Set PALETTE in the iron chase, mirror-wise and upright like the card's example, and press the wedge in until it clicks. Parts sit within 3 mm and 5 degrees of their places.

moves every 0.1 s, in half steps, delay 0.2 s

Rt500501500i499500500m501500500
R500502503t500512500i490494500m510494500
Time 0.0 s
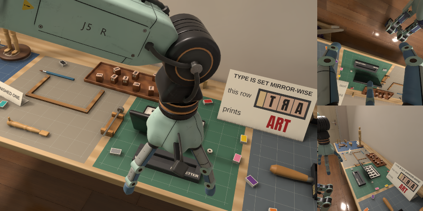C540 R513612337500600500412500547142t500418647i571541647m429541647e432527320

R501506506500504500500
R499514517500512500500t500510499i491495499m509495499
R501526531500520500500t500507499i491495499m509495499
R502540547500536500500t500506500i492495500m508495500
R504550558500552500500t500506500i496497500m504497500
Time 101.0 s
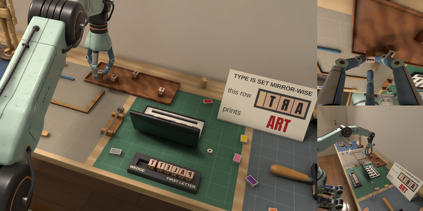C540 R459656480498599483581492443034t500480647i517511647m469518647e451574405

R540434412504536498500
R543440404504542498500
R546446404501548498500
R547450402501552498500
R548456401503552500500
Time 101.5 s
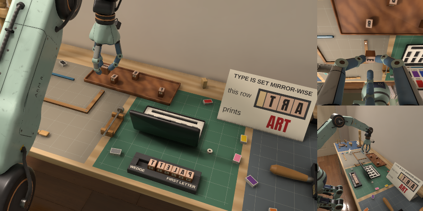C540 R469638458496599489559493419034t500480647i517511647m469518647e456546383

R548462398503554500500
R546468400502556501500
R549474399502556501500
R549480399499556502500
R549488396499556502500
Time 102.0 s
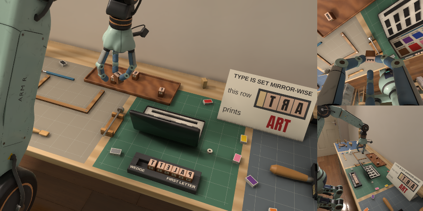C540 R481628431491599496511497401034t500480647i517511647m469518647e456530358

R549498396500554503500
R550512395499552504500
R549526396499550504500
R544550406499548504500
R539570419496544505500
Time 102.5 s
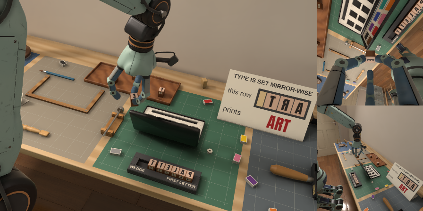C540 R494628402487599503460497408034t500480647i517511647m469518647e451525344

R530584440496538505500
R519586462498530503500
R507570480499518502500
R503552492500512500500
R501532498500508500500
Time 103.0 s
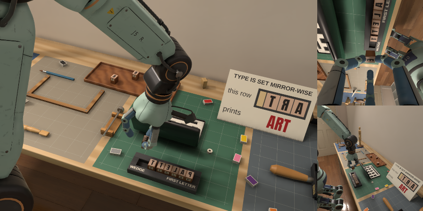C540 R502648385484598507431494428034t500480647i517511647m469518647e460528348

R500516500
hold
hold
hold
R500502500
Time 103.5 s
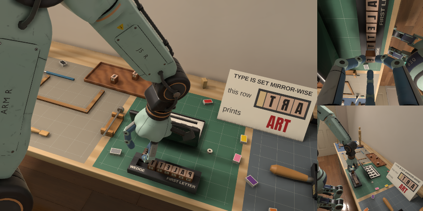C540 R502654385484598508427494432034t500480647i517511647m469518647e463529350

R500506500498500499500
R497516500497500500500
R496524502496500502500
R499524502497500500500
R500522500
R498520499
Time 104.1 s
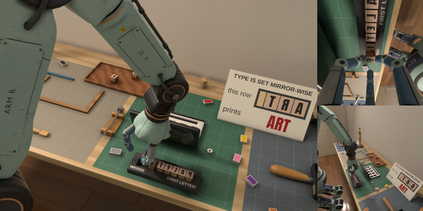C540 R502658385483598506427492432034t500480647i517511647m469518647e465531352

R501518498
R507514498
R512510497
R511504496
R507502498
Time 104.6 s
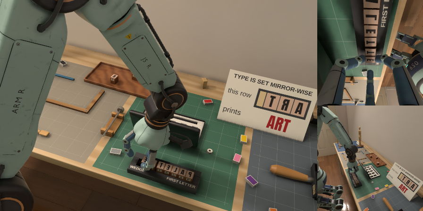C540 R503663385484598506428492432034t500480647i517511647m469518647e469533354

hold
hold
hold
R503500500t500491500i508504500
Rt500486500i511506500
Rt500484499i510505499
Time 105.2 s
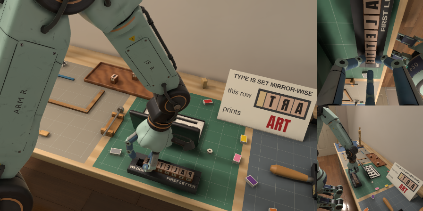C540 R504663384484598506428492432035t500479646i516512646m469518647e469533355

Rt500494500i506503500
Rt500503500i500499500
Rt500507501i498497501
Rt500506500
Rt500503500
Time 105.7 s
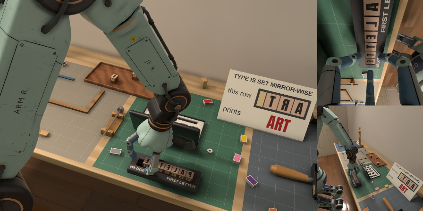C540 R504663384484599506427492432047t500470646i525516646m469518647e469533355

Ri499499500
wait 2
R500496500
R500488500
R500474500500498500500
R501460498500494500500
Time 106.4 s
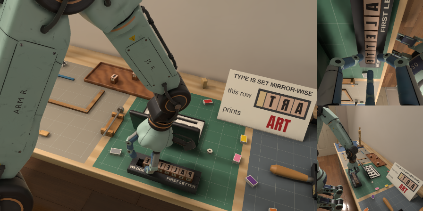C540 R504662384484599506427492432044t500473646i523514647m469518647e468532354

R502440501504482495500
R504422505506466492500
R509412517508452489500
R519412535508440486500
R529428555508432483500
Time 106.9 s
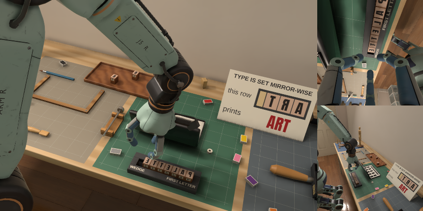C540 R506642387489599507451501413044t500473646i523514647m469518647e457527346

R536446568508428483500
R540466576506426482500
R541480579507424480500
R541492579506422479500
R542498577503420477500
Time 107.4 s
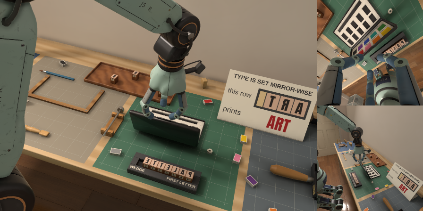C540 R515630404500600509513509401044t500473646i523514647m469518647e458527349

R540504576500420477500
R537510576498420476500
R539512575495418474500
R537514574492418474500
R537516576489418474500
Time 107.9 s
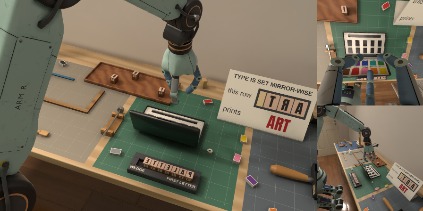C540 R527631425514598512579496439044t500473646i523514647m469518647e466534360

R539518575489418474500
R539520575488420473500
R539522575485422473500
R537524576483424472500
R540526576482424471500
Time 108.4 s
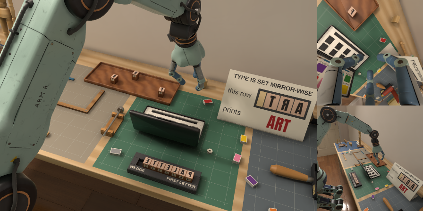C540 R538636446527595515595471512044t500473646i523514647m469518647e473545373

R539528578479426471500
R541530579478430473500
R542532580478434473500
R544536581477438475500
R540536576480446477500
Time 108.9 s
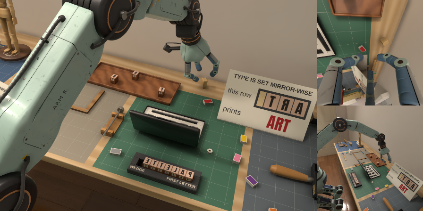C540 R550644468539590518555461574044t500473646i523514647m469518647e479562388

R535536567483456479500
R525532549487470485500
R517526533492482491500
R511518518496490495500
R504510508500494497500
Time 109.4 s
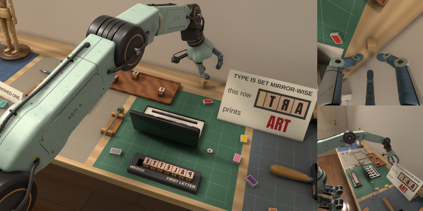C540 R558652484545587519520469593044t500473646i523514647m469518647e484587399

R500504503
hold
hold
R501502498
R500506500501502498500
R499512502501502496500
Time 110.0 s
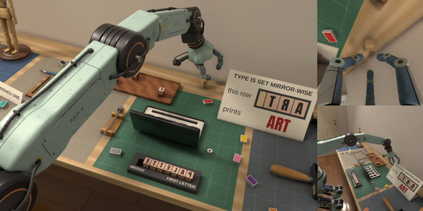C540 R559654485546587520517469594044t500473646i523514647m469518647e484589399

R499518502502502494500
R497526500502504494500
R497530500502504494500
R499528502
R499522502
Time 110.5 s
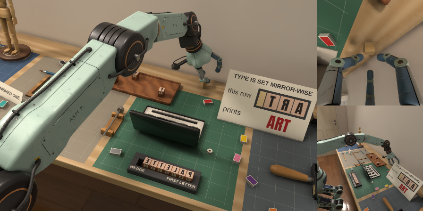C540 R559659485550584520518467593044t500473646i523514647m469518647e483588400

R500514500
R500508500
hold
hold
hold
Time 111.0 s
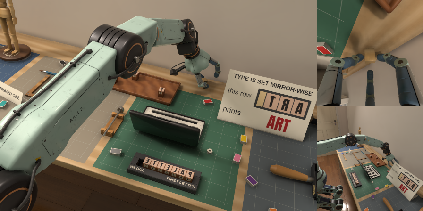C540 R559663485551584520518467593044t500473646i523514647m469518647e483590401

Rt500508501i494496500
hold
Rt500506500
Rt500503499i496498499
Rt500503498i495496498
Rt500504498i493494498
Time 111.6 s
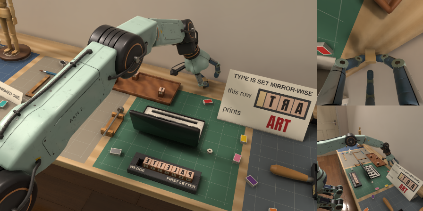C540 R559663485551584520518467593036t500480647i519512647m469518647e483590401

Rt500505498i492492497
Rt500506497i492491496
Rt500507497i493490495
Rt500508497i494489495
hold
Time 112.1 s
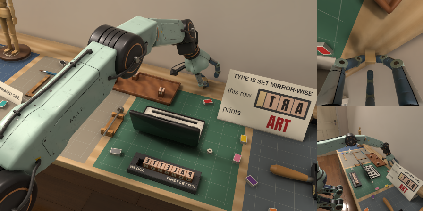C540 R559663485551584520518467593034t500480647i516511647m469518647e483590401

hold
R500496500
R500490500
R500476500
R498464499500502500500
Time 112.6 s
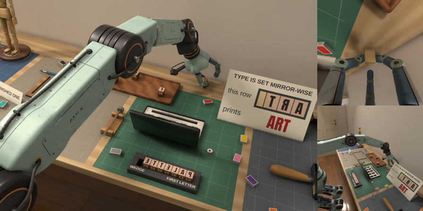C540 R559662485551584520518467593034t500480647i516510647m469518647e483590400

R491448486505510506500
R483438469510520513500
R472438448517534521500
R462444431522544527500
R458452423523552530500
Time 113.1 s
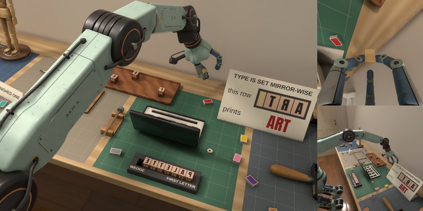C540 R554648479546586520535462586034t500480647i516510647m469518647e481574395

R458458423522558534500
R457464424521562536500
R458468423519566537500
R457472424516570538500
R459474426514572538500
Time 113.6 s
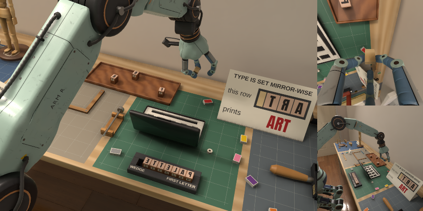C540 R542638458529594519583465544034t500480647i516510647m469518647e476552380

R461476430512572537500
R462478428508574539500
R460478427505576539500
R462480428501576538500
R462482428496576538500
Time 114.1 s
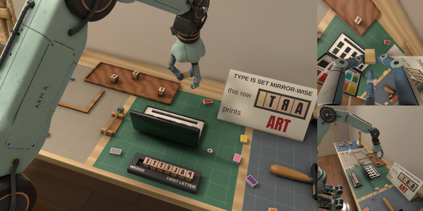C540 R530631438508598516597496476034t500480647i516510647m469518647e472540367

R461484430495576536500
R461486430492576537500
R460486427488576536500
R461488425483574535500
R460492427481572535500
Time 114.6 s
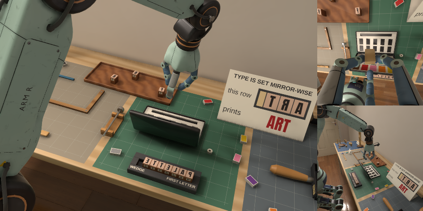C540 R518627418485598514554520418034t500480647i516510647m469518647e467533357

R459498426479570534500
R458504423476568532500
R457518422473566532500
R460534427471562531500
R466554439468558529500
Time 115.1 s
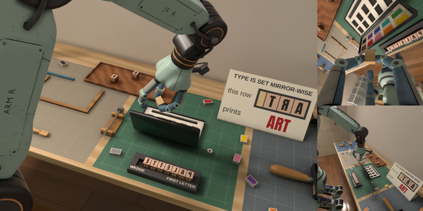C540 R506627397464593512485507401034t500480647i516510647m469518647e464529350

R475572453469552527500
R485578471474542521500
R492576484478534516500
R496562492483524512500
R500544497490516507500
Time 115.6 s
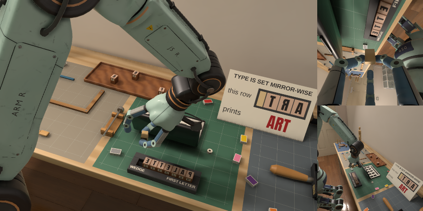C540 R499645386449585510445476420034t500480647i516510647m469518647e474534353

R501524498493508502500
R500512500496504502500
R500506500
hold
hold
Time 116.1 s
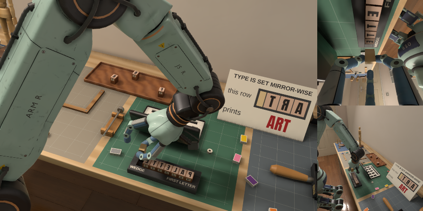C540 R499652386446584509440469427034t500480647i516510647m469518647e479538356

hold
R500502500
R500504500500502500500
R500510503500506500500
R502516501501508498500
R500520500
